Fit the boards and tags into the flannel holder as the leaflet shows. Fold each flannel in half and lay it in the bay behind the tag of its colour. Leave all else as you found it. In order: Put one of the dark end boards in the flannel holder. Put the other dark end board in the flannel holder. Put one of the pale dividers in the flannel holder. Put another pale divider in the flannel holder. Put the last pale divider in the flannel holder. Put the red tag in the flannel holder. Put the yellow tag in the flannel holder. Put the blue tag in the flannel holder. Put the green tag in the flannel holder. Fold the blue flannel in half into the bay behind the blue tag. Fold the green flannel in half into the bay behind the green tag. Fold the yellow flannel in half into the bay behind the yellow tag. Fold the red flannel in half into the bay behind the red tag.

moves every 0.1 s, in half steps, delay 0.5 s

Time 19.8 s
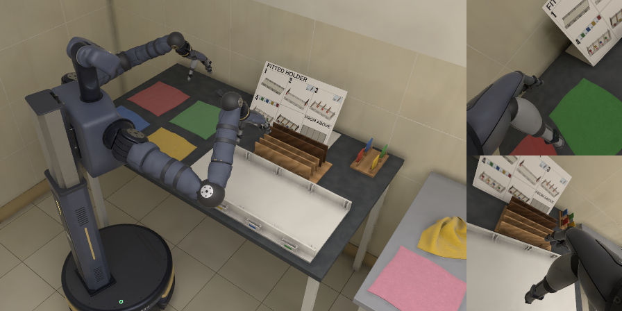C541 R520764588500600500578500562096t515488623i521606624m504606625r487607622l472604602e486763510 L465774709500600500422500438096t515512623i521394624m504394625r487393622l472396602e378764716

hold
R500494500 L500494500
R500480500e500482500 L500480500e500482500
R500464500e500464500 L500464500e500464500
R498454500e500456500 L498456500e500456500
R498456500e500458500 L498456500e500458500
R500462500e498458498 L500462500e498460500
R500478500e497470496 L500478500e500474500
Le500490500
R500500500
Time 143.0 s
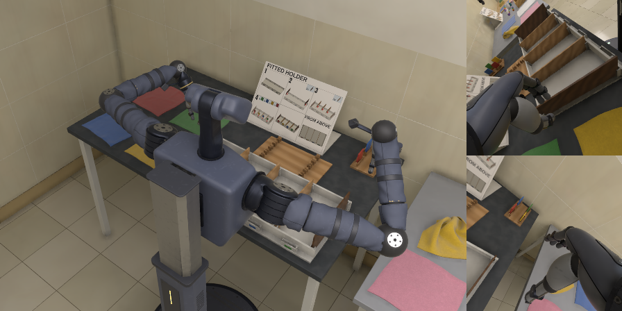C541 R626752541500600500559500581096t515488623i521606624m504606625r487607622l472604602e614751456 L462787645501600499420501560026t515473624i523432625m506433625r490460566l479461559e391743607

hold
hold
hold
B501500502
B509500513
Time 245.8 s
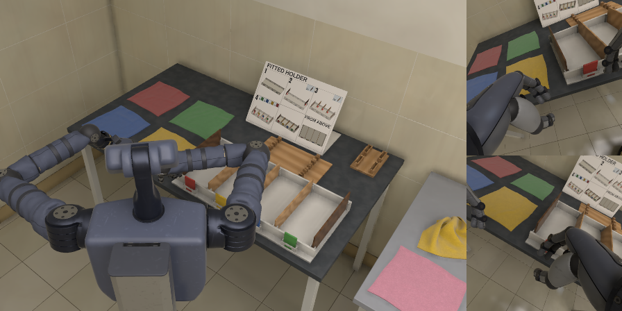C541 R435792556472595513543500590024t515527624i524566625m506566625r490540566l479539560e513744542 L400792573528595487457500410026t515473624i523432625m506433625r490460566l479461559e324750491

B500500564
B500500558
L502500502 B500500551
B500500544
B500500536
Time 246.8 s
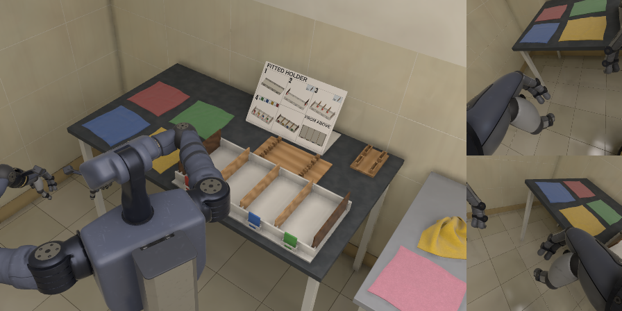C541 R379792534469595498495500600024t515527624i524566625m506566625r490540566l479539560e457744559 L341792532531595502506500400026t515473624i523432625m506433625r490460566l479461559e313750427

B513500499
B520500499
B527500500
B534500500
B540500500
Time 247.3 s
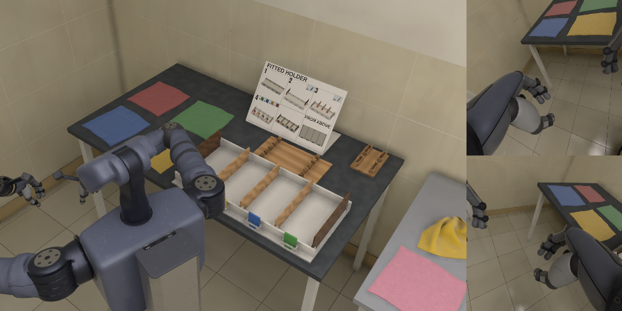C541 R374792530469595497490500599024t515527624i524566625m506566625r490540566l479539560e452744559 L336792527531595503510500401026t515473624i523432625m506433625r490460566l479461559e313750422

B546500500
B551500500
B556500500
B560500501
B563500501
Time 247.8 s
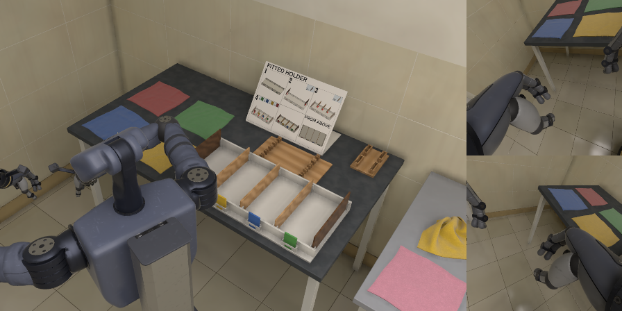C541 R366792542469595497490500599024t515527624i524566625m506566625r490540566l479539560e442744573 L327792539531595503510500400026t515473624i523432625m506433625r490460566l479461559e303750436

B566500500
B569500500
B570500501
B570500501
B570500500
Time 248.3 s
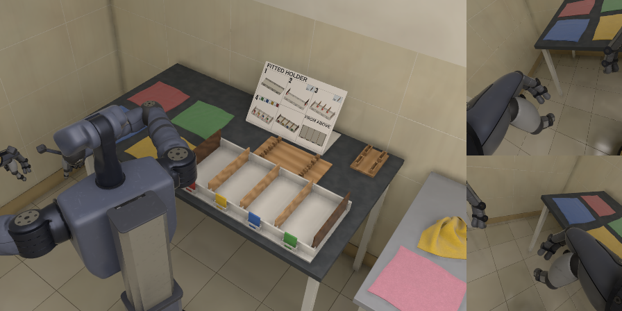C541 R347792567469595497490500599024t515527624i524566625m506566625r490540566l479539560e423744599 L309792563531595503510500401026t515473624i523432625m506433625r490460566l479461559e284750461

B569500500
B568500500
B565500500
B562500501
B559500501
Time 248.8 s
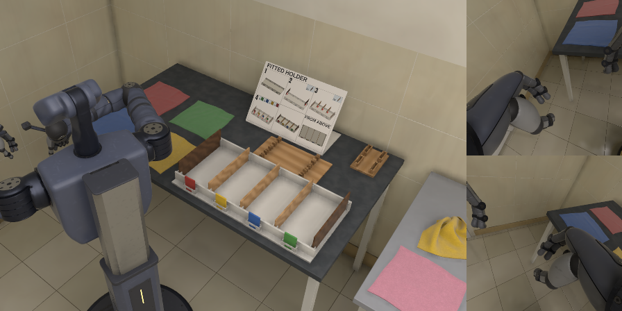C541 R324792597469595497490500599024t515527624i524566625m506566625r490540566l479539560e399744630 L286792594531595503510500401026t515473624i523432625m506433625r490460566l479461559e261750492

B554500500
B549500500
B544500500
B538500500
B531500500
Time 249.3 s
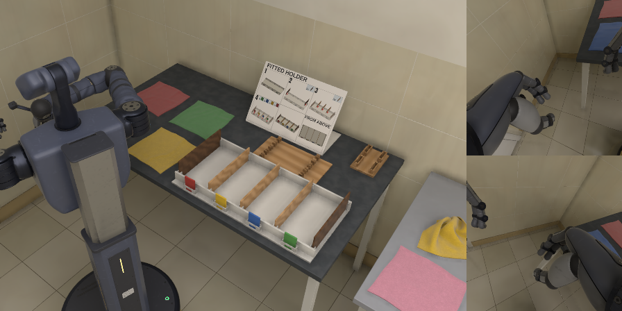C541 R304792624469595496490500599024t515527624i524566625m506566625r490540566l479539560e382744653 L266792620531595503510500401026t515473624i523432625m506433625r490460566l479461559e243750515

B525500501
B518500500
B510500500
B504500499
B501500494
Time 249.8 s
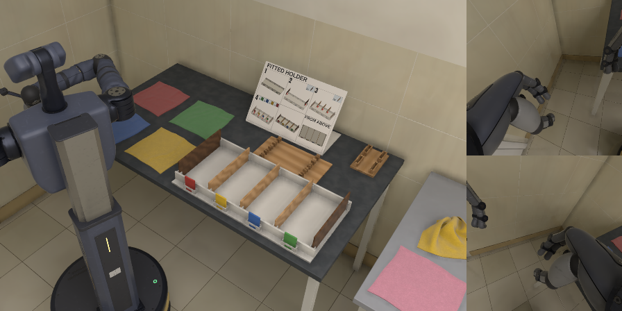C541 R287792647469595496489500599024t515527624i524566625m506566625r490540566l479539560e364744677 L248792643531595503510500401026t515473624i523432625m506433625r490460566l479461559e225750539

B499500484
B499500473
L503500504 B500500463
R503500504 L503500504 B500500453
B500500445
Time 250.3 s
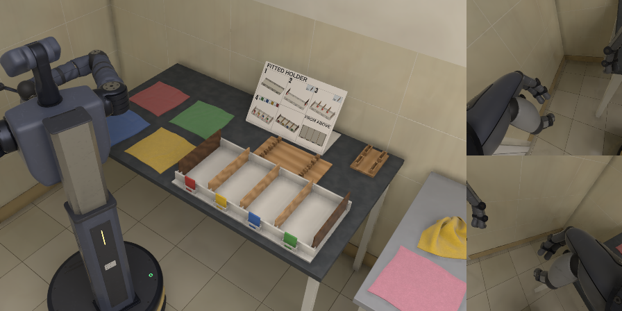C541 R283792652469595497490500599024t515527624i524566625m506566625r490540566l479539560e361744681 L245792648531595503510500401026t515473624i523432625m506433625r490460566l479461559e222750544

L502500500 B500500439
B500500433
L502500500 B500500428
R502500500 B500500424
B500500423
